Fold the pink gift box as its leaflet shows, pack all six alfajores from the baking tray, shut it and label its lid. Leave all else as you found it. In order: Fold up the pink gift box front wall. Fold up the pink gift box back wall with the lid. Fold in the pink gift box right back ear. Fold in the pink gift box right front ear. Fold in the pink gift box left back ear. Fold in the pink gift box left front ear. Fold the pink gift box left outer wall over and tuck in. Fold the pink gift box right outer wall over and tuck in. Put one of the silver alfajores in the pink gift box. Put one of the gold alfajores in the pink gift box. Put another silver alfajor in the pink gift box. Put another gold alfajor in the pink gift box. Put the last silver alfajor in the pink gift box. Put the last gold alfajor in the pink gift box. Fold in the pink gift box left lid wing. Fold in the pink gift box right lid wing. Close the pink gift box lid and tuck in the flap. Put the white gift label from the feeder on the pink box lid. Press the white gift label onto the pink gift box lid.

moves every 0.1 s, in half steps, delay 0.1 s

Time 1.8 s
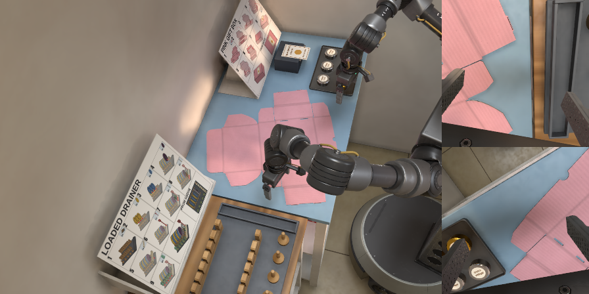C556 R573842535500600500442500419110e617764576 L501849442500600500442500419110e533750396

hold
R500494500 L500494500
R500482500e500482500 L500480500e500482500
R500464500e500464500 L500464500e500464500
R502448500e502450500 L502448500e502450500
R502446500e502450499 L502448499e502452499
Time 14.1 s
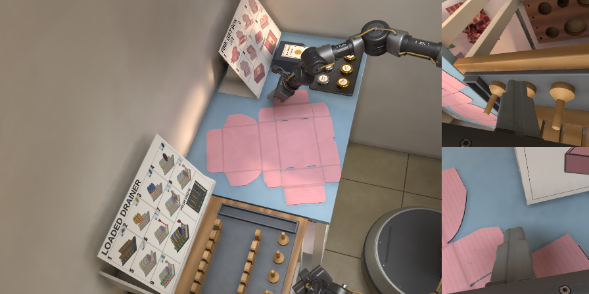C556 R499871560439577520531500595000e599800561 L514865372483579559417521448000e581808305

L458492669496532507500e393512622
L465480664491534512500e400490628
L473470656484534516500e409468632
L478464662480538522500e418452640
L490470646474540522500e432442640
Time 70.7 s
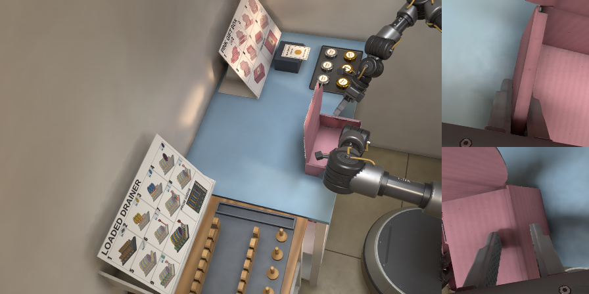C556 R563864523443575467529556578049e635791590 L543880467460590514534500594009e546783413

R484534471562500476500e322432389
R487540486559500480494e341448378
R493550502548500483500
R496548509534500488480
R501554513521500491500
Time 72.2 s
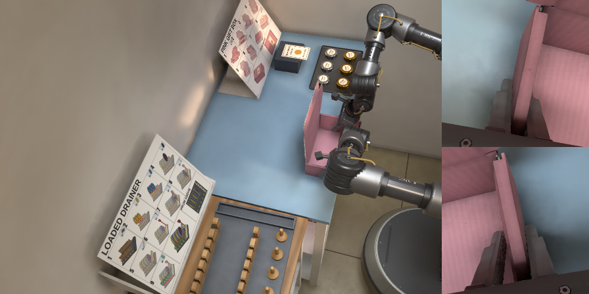C556 R563880522459590513533502594021e602785565 L543880467460591514533500594009e546783413

R498516508503500497490
R499516506503500497492
R497516503503500497492
R497516503500500498493
R496516501500500498495
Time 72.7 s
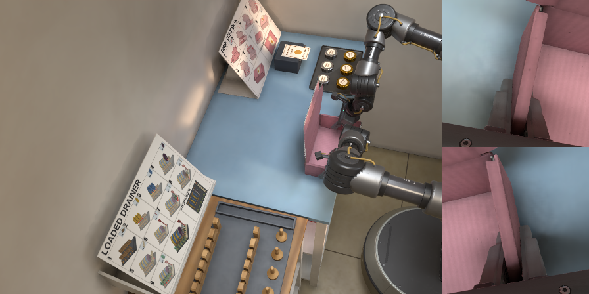C556 R563880523460590514533501594011e602785565 L543880467460591514533500594009e546783414

R496516499500500498495
R494514499500500498495
hold
R494514499498500500508 L500522502502500500508
R494512499 L499512504
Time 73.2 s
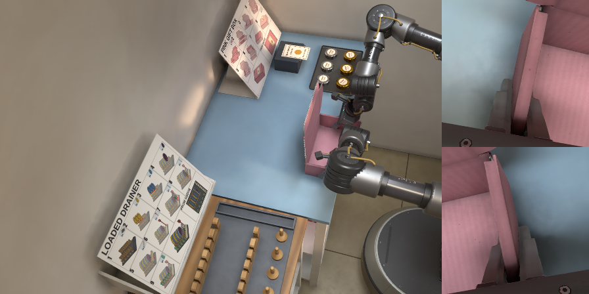C556 R563880523460590515533499594009e602785564 L543880467460591514533501594009e546783414

R494508499 L499504506
R493498502 L496494507
R488490514498498501500 L494488517501498502500
R483486529498496500500 L494484532502496500500
R474486545498494500500 L493486546502494500500
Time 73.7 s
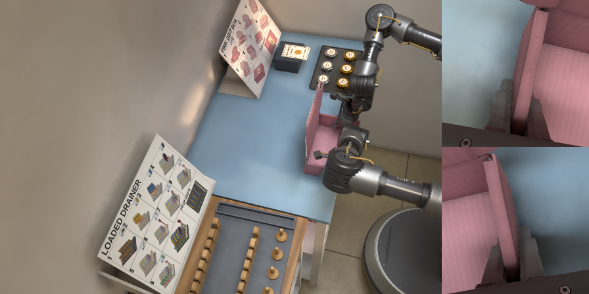C556 R561879525460590514532500595010e604784567 L542879468460591513533501595009e547782415

R467492560498492500500e541492541 L487490559502492500500
R463498567498490500500 L485496566502490500500
R459502572498490500500 L482500572502490500500
R460504570498490500500 L484504570502490500500
R464508563500490500500 L486508565502492500500
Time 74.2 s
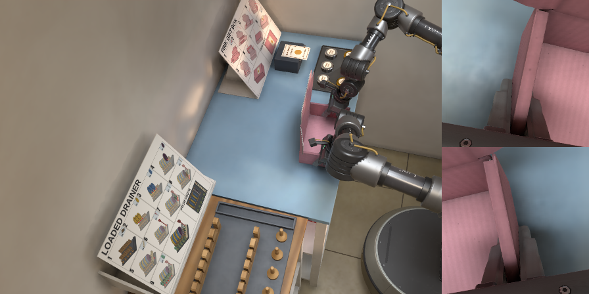C556 R553878539459591511525500597010e612783576 L538878481459591510526501597009e551783425

R469512550500492500500 L489512553502492500500
R479516534 L493514537
R487514519 L497518522502498500500e515512522
L499520512
R496506501500500502500 L500526506
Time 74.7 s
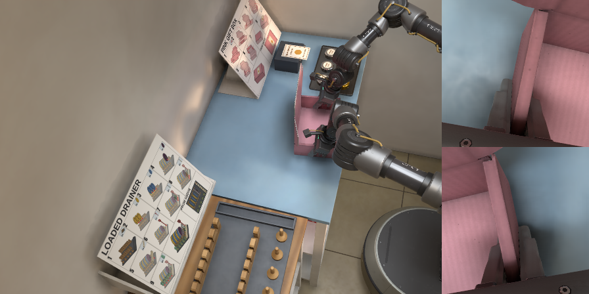C556 R547880551459591509520500598010e616786579 L535880492459591508520501598010e558787435

L500536506
L500542506
R496508499 L499542506
R496512499 L497534505
R496520499 L496522507
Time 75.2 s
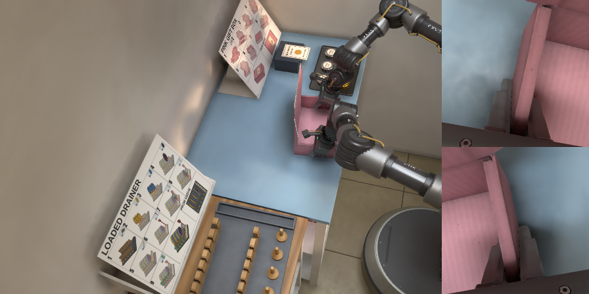C556 R547880551459591509520499598010e616786579 L536882492463593507520500598010e557788435

R496528499 L494512507
R496536501 L494504507
R496540501 L496500507
R494540500 L497502505
R492532500499498506526 L496506507502500507526
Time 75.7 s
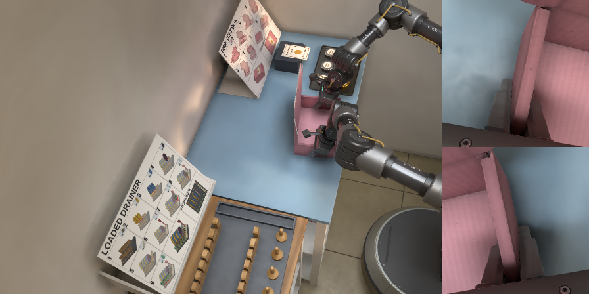C556 R547881551462592508520499598010e616787578 L536881492460592508519500598010e558788435

R492512500500500508500 L496506507
R491500502 L496504507
R491496502 L495502503
R493494502 L496496501
R497488503 L496488501
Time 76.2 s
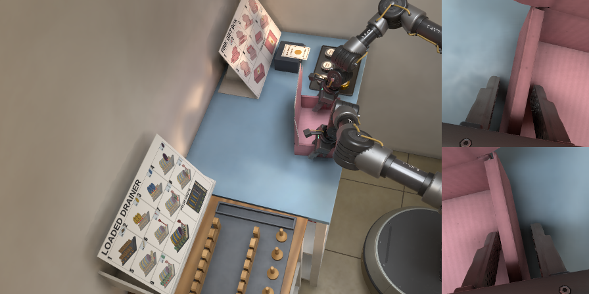C556 R547881551460592508519500598036e616786579 L536880493459591509520500598036e557787435

R499484504e505486503 L498484501500500502500
R501488502
hold
hold
hold
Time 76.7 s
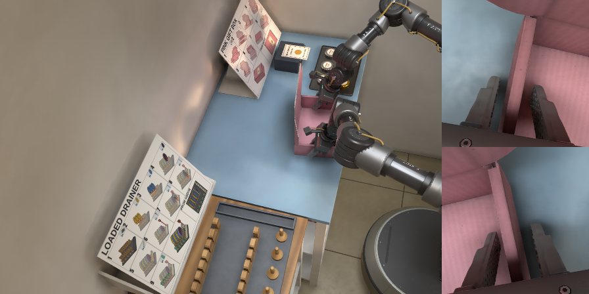C556 R546878551459591508520500598036e617784579 L535878493458591508520500598036e558785435

hold
hold
R502498499 L500500498
R505498497 L501500496
hold
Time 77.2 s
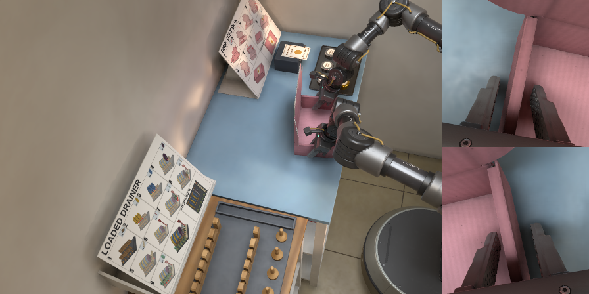C556 R547878551459591508520500598036e617784579 L535878493458591508520500598036e557785435

hold
L502500500
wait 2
R509468498 L507470498
R516436496 L514440495
R528408495 L527414492
R544408499500504500540 L536410486502496499500e501428486
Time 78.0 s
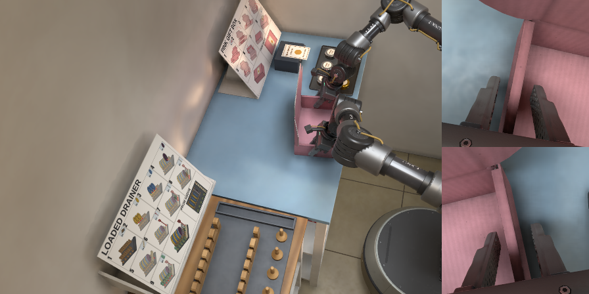C556 R549870551459591508520500598036e621778581 L537870492458591508520500598036e557778433

R552440538501520502540e546458522 L529418468510482486500e489420460
R553484583505538503540e551486527 L517436447519464474500e468438424
R545514616505548503534e554508530 L502456433527452466500e447470390
R536522629505548505500e554518530 L492468424531444460500
R531522631505544505500e553522528 L489474421531444458500
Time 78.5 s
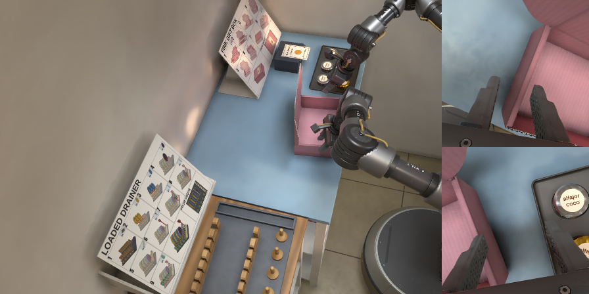C556 R560861565459589519541499591073e631773587 L543854483469594513498486599036e552766420

R532522634505544505500e546520522 L491474421533442457500
R535522632505544505500 L495474422533442459500
R535522632505544505500 L493474422531442458500
R533522632505544505500 L491474421531444458500
R530522629507544506500 L490476425533446459500
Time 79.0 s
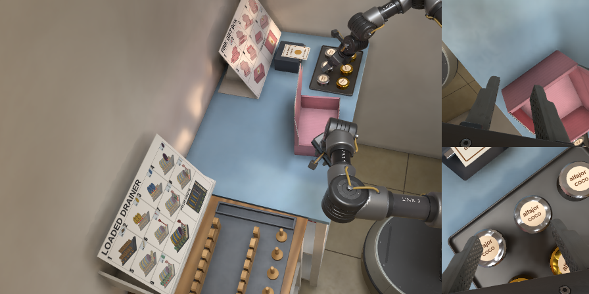C556 R568867599466587537573499569078e643779593 L541847463492595531444470577036e542771382

R528518612505538503500e500512502 L492478432528452464500
R520512583505528503500 L494482449521464472500
R512506550503516503500 L497490470512478484500
hold
hold
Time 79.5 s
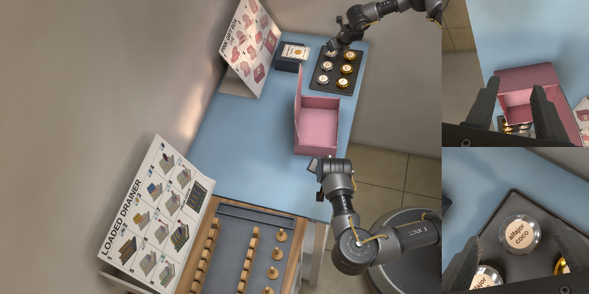C556 R573871624476584548589500545078e644783594 L540842448501586550414475544036e545779353

R498500500500500500500 L500500502
hold
R499512498
R500538500
R501554502
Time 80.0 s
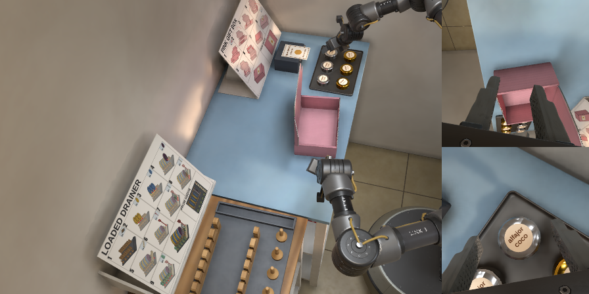C556 R573872624476584548589500545078e643784594 L540842448501586550413476544036e545779353

R499548504
R500528502502502500472
R500510498
hold
hold
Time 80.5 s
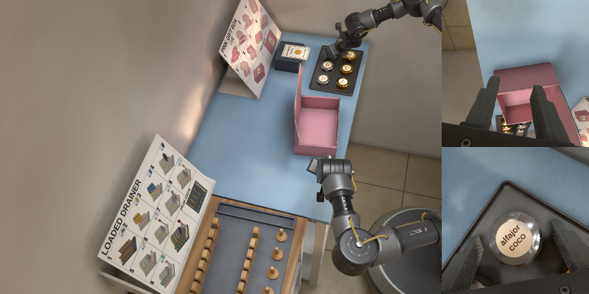C556 R573881625476584549590500544063e641788593 L539842449501586550413476544036e545779353

hold
hold
R500486500
R500460500
R498426491500496500500
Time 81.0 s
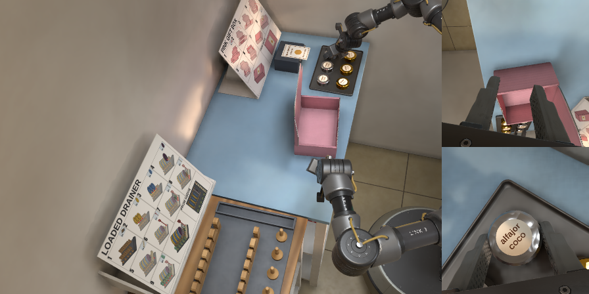C556 R573879625476584549590500544055e642787593 L539842449501586550413476544036e545779353

R494398476500492500500
R485406445500482500500e520448501
R474440405500470500500e505460497
R468476379500460498500e489480495
R462492371499456498500e479490493
